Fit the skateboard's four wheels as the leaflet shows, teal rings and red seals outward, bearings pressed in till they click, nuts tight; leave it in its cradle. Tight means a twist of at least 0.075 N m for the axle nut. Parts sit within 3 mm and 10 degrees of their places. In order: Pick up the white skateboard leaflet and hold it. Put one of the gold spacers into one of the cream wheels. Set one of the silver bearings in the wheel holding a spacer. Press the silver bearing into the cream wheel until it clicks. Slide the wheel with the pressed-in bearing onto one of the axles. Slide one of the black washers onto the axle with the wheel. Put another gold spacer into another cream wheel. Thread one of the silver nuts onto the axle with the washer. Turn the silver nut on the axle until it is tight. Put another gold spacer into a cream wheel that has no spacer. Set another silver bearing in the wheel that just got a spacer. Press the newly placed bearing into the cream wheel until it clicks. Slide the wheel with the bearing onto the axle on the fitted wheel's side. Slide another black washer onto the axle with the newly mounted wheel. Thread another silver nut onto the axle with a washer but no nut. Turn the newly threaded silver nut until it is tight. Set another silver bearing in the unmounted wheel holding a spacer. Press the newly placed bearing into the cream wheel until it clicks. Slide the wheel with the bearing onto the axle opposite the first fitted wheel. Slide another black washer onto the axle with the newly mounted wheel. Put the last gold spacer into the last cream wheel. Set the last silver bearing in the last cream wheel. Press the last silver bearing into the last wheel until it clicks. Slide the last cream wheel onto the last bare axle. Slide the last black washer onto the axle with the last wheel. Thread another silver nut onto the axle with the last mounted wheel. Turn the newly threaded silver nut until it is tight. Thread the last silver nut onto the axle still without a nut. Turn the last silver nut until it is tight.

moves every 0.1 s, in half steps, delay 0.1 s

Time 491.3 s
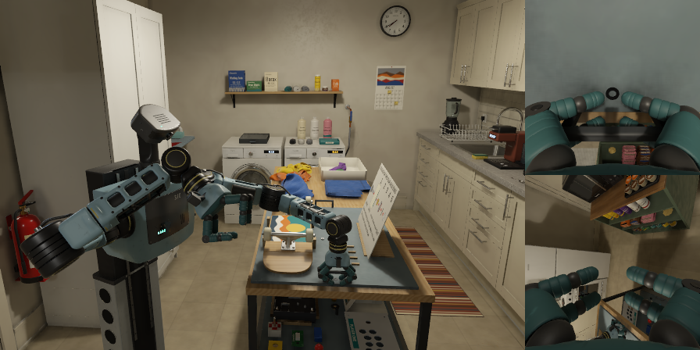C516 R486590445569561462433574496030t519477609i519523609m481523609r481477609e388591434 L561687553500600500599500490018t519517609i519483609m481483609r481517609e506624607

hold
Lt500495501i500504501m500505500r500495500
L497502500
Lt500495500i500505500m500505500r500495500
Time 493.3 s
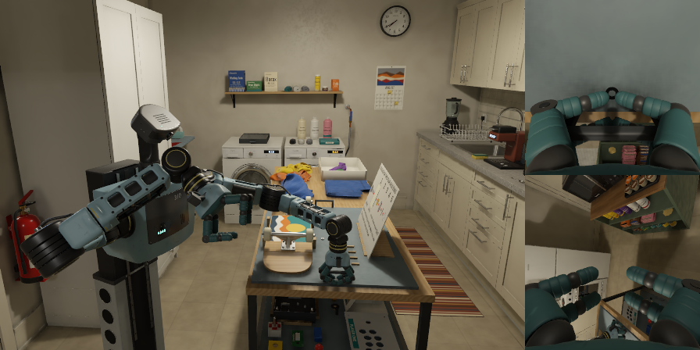C516 R486590445569561462433574496030t519477609i519523609m481523609r481477609e388591434 L561686553500600500599500490006t519510609i519488609m481494608r481507608e506624607

L497494500
L497488500
L499484502
L498478503
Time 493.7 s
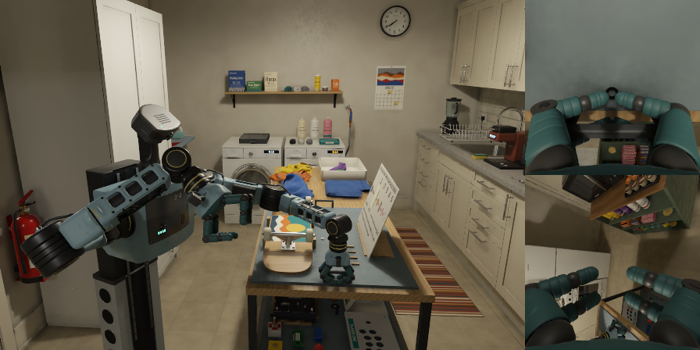C516 R486590445569561462433574496030t519477609i519523609m481523609r481477609e388591434 L561685553500600500599500490006t519510610i519488609m481494608r481507608e506623607

L498476503
L497468500
L497460500
L497444500
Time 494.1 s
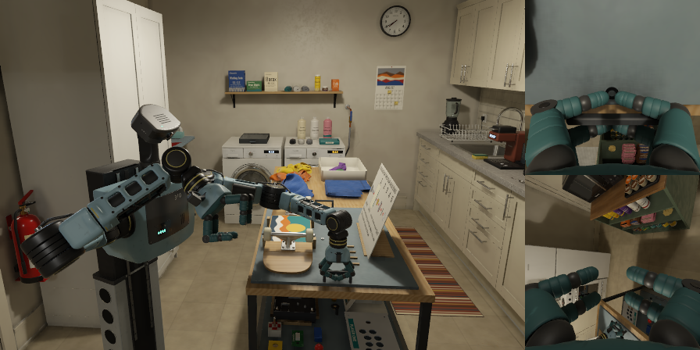C516 R486590445569561462433574496030t519477609i519523609m481523609r481477609e388591434 L561681553501600500599500490006t519510610i519488610m481494608r481507608e507622608

L498432503500500497500
L495426506499502487500
L493428507500504476500
L490438510501504464500
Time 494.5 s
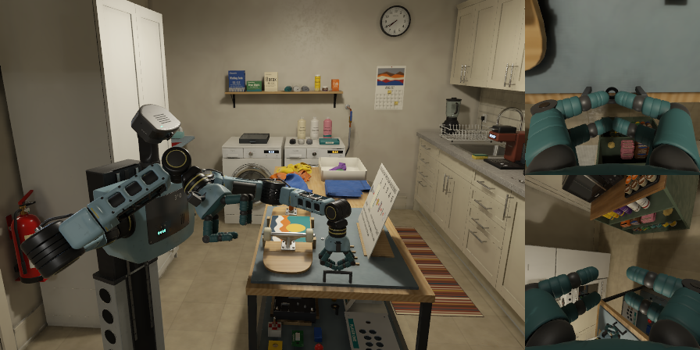C516 R486590445569561462433574496030t519477609i519523609m481523609r481477609e388591434 L561670554507600500599494489006t519510609i519488610m481494608r481507608e507618612

L487450511499504457500
L486458512498504454500
L486460512500506453500
L485460511500506453500
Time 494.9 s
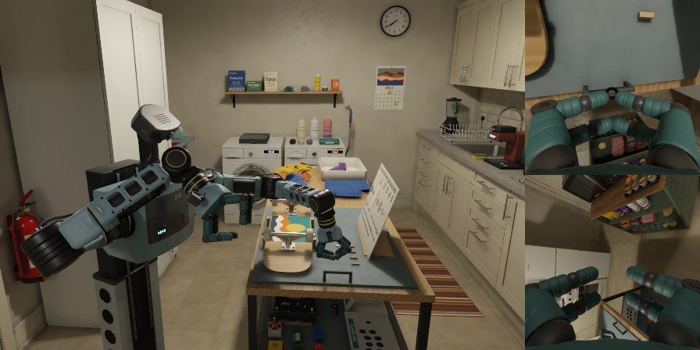C516 R486590445569561462433574496030t519477609i519523609m481523609r481477609e388591434 L560662555528596499595472487006t519510609i519488610m481494608r481507608e506616620

L486460512501506451500
L486462512500504453500
L486462512498504452500
L486462512498504452500
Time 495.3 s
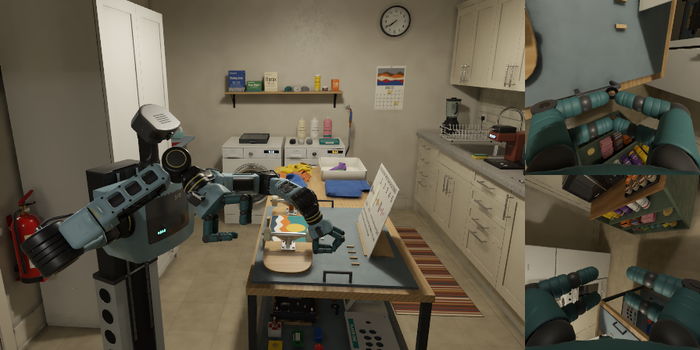C516 R486590445569561462433574496030t519477609i519523609m481523609r481477609e388591434 L559656557553585498583447484006t519510609i519488610m481494608r481507608e503615629

L486462512499506450500
L486462512501506451500e484496533
L487462511501506451500e486496527
L489462512501504451500e486500527
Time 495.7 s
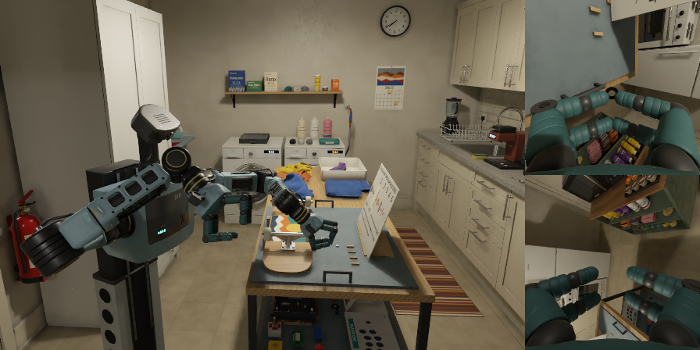C516 R486590446569561462433574496030t519477609i519523609m481523609r481477609e388591434 L557649559574567495565426482006t519510609i519488610m481494608r481507608e500615636

L489462512499504450500e486502522
L488464513499504450500
L489464512499504450500
L491464513501504451500
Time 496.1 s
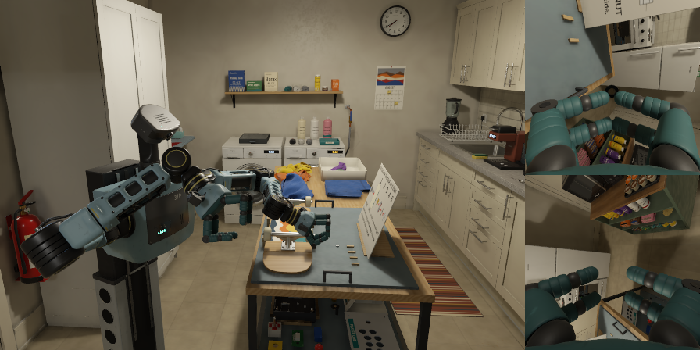C516 R486590445569561462433574496030t519477609i519523609m481523609r481477609e388591434 L556642561591540493538410482005t519510609i519489609m481494608r481507608e497615641

L489464512500504453500
L490468510500504456500
L490472510499504460500
L494476508500504466500
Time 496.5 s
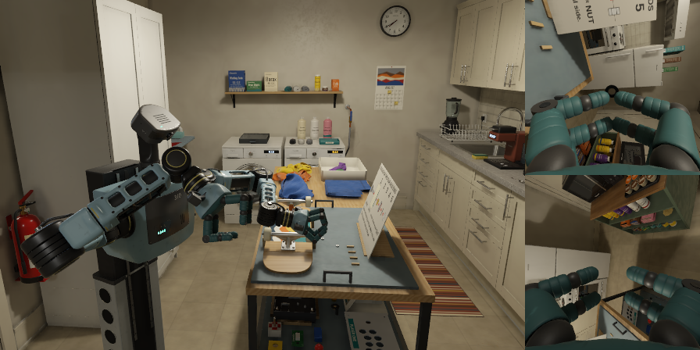C516 R486590446569561462433574496030t519477609i519523609m481523609r481477609e388591434 L555636563598516490514403481005t519510609i519489609m481494608r481507608e495617644

L494480508500502473500
L495484506501502478500
L495488504500502483500
hold
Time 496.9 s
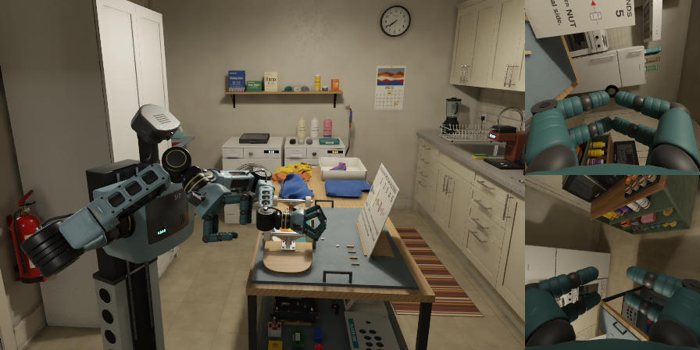C516 R486590446569561462433574496030t519477609i519523609m481523609r481477609e388591434 L554633564599503489500402481005t519510609i519489609m481494608r481507608e494617645

hold
hold
L499498502
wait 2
B497500500
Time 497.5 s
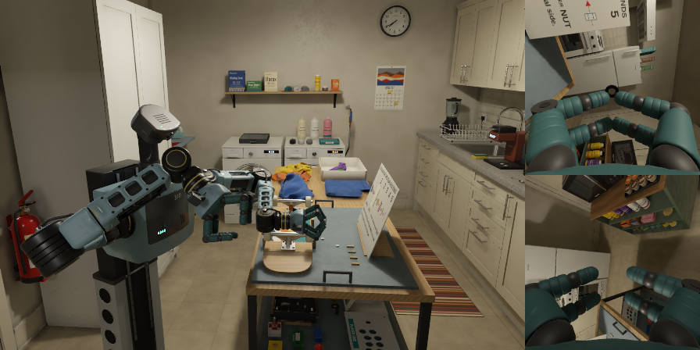C516 R486590446569561462433574496030t519477609i519523609m481523609r481477609e388591434 L554632564599500488498402481005t519510609i519489609m481494608r481507608e494618645

B490500500
B479499500
B467499500
L489494505 B455498501
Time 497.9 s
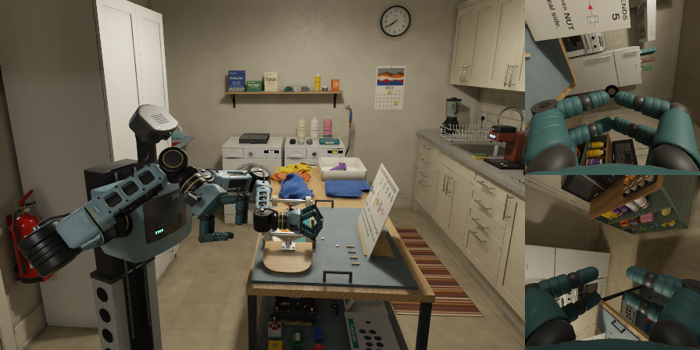C516 R483590448569561462432573496030t519477609i519523609m481523609r481477609e385591436 L550633566599501488499402481005t519510609i519489609m481494608r481507608e490617647

B446498501
B440498501
B435498501
B431498501
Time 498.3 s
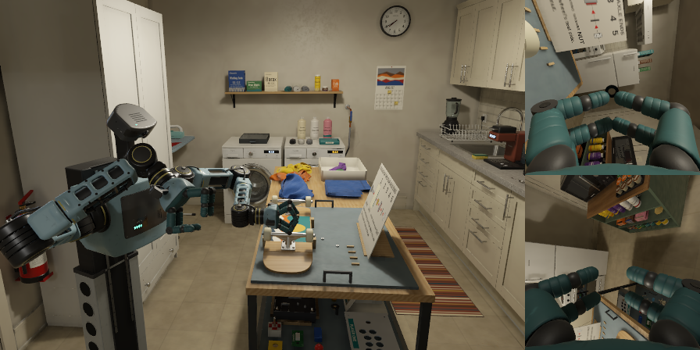C516 R461590459569561462433574496030t519477609i519523609m481523609r481477609e366591446 L529632577599500489498402481005t519510609i519489609m481494608r481507608e472617657

B430498501
B431498501
B434497501
B439498500
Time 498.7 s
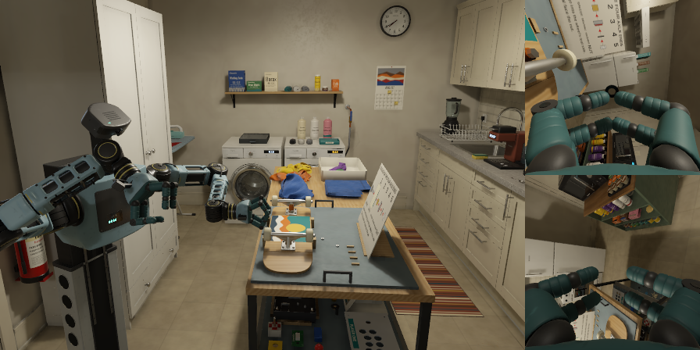C516 R433590474570561462433574495030t519477609i519523609m481523609r481477609e336591462 L500632592599500489498402481005t519510609i519489609m481494608r481507608e440618673

B447498500
B456499501
B466499501
B477499500
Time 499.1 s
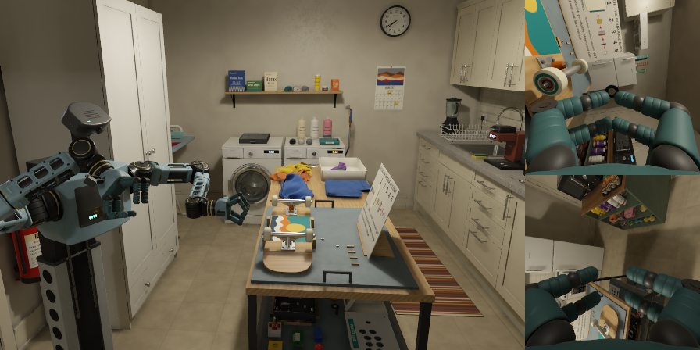C516 R416590482570561462433574495030t519477609i519523609m481523609r481477609e319591470 L483632601599500489498402481005t519510609i519489609m481494608r481507608e423618681

B489499500
hold
hold
hold
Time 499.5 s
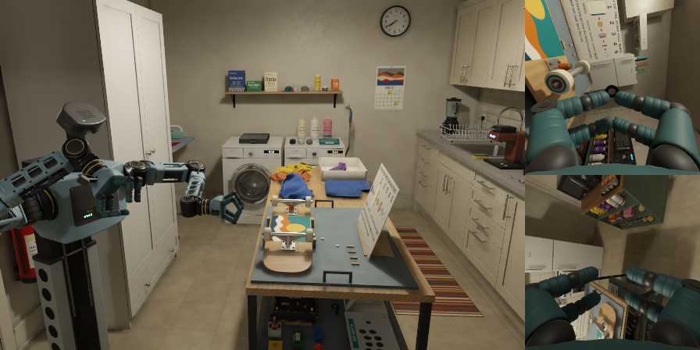C516 R415590483569561462433574495030t519477609i519523609m481523609r481477609e317591471 L482633601599501489498402481005t519510609i519489609m481494608r481507608e420618682

hold
hold
hold
hold
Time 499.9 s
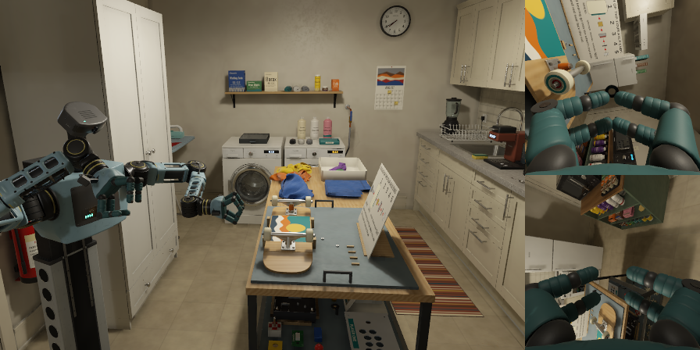C516 R414590483570561462433574495030t519477609i519523609m481523609r481477609e316591471 L481632602599500489498402481005t519510609i519489609m481494608r481507608e420618683

hold
L503512500503500500500
L506524502
L512542501506500499500
